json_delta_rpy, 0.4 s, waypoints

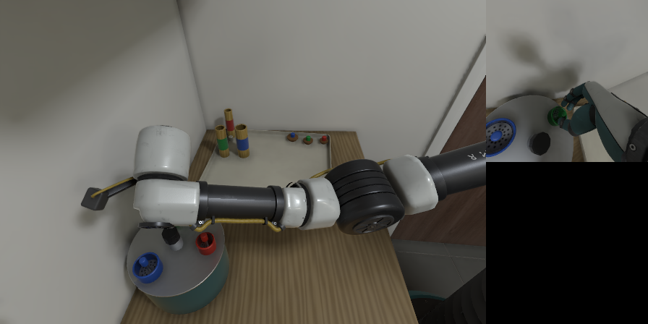R 625 -552 920, 0 0 -100, 23 -97 0, 22, tips 15 28 125, 24 66 126, 6 65 125, -10 41 59, -22 40 53. Base. Camera 585 -165 1325, -28 -69 -67, -89 45 -9

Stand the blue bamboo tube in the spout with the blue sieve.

{"arm": {"position": {"x": -128.2, "y": -100.0, "z": 11.6}, "rotation": {"roll": -0.2, "pitch": 0.0, "yaw": -21.3}, "grip": 0.53, "thumb": {"thumb_x": 0.0, "thumb_y": -14.2, "thumb_z": 0.0}, "index": {"index_x": 0.0, "index_y": 14.5, "index_z": -1.0}, "middle": {"middle_x": 0.0, "middle_y": 14.3, "middle_z": 0.0}, "ring": {"ring_x": 0.0, "ring_y": -1.1, "ring_z": 6.8}, "little": {"little_x": 0.5, "little_y": -1.1, "little_z": 6.3}}, "base": {"forward": 0.0, "left": 0.1, "turn_left": 0.0}}
